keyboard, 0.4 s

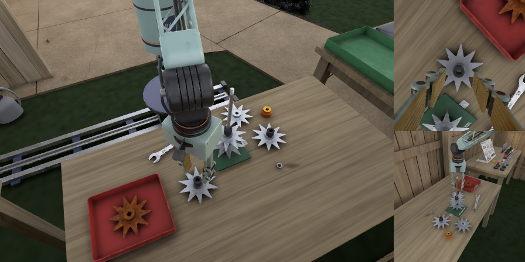R -28 630 339, 0 100 2, -85 -1 53, 58. Camera 741, -3 79 62, 100 4 0

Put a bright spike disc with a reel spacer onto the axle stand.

> a1 f19
